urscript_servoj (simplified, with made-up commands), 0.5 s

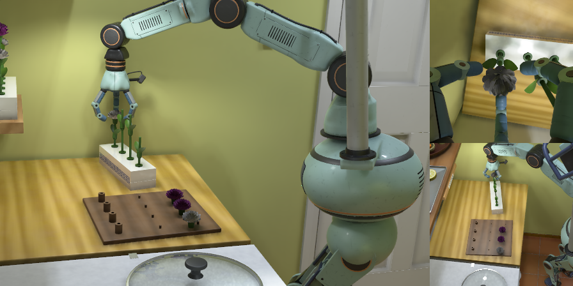R joints -8 54 52 -1 67 -107, 650 93 151, 0 0 -100, -43 90 0, 57, tips 0 -37 138, 32 18 138, -32 18 138. Torso joints 286. Base. Camera -255 1771 661, 31 -90 -29, -94 -34 6
servoj([-0.1400, 0.9381, 0.9052, -0.0215, 1.1735, -1.8630])
rq_move(152)
set_thumb([0.000, -0.037, 0.138])
set_index([0.032, 0.018, 0.138])
set_middle([-0.032, 0.018, 0.138])
set_torso([0.286])
set_base([0.000, 0.000, 0.0000])

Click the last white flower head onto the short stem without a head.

servoj([-0.1505, 0.8750, 0.9257, -0.0227, 1.2162, -1.8530])
set_index([0.032, 0.018, 0.139])
set_middle([-0.032, 0.018, 0.139])
